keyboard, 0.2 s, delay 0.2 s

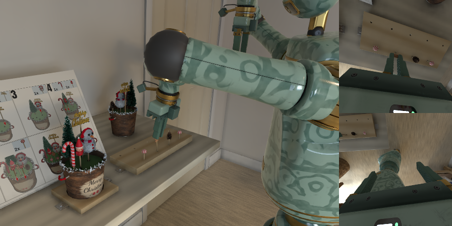R 255 118 989, 0 100 0, 45 0 90, 110. L -19 361 800, -17 98 12, 54 -1 84, 11. Camera 1289, 2 34 94, 100 -5 0

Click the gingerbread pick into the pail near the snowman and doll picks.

L> a6 r25 s9 x11
